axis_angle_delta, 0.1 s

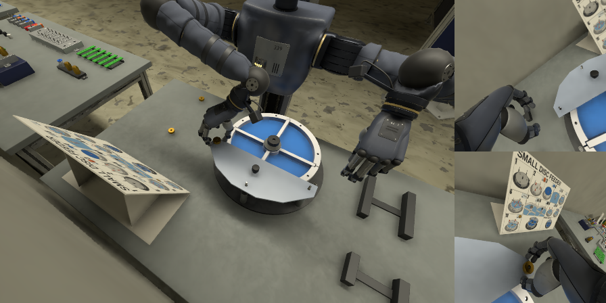R 458 -10 133, 0 0 -100, 64 -77 0, 35, tips 15 22 124, 24 72 125, 6 72 125, -10 39 63, -22 40 57. L 440 351 242, 0 -1 -100, -100 0 0, 31, tips 15 -24 124, 24 -70 126, 6 -70 125, -10 -40 66, -22 -39 59. Base. Camera 815 230 641, -52 -30 -80, -51 86 1

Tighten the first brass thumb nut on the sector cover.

right position: -0.1 -0.1 0.0; rotation: 0.00 0.00 1.00 27.5; gripper: 3.6; thumb: 0.0 -0.1 0.0; index: 0.0 0.0 0.0; middle: 0.1 0.0 0.0; ring: 0.0 0.0 0.2; little: 0.0 0.0 0.1
left position: 0.0 -0.1 0.1; rotation: 0.81 -0.57 -0.16 0.1; gripper: 3.1; thumb: -0.1 0.0 0.0; index: 0.0 -0.1 0.0; middle: 0.0 0.0 0.0; ring: 0.0 0.0 0.0; little: 0.0 0.0 0.0
base: 0.0 0.0 0.0
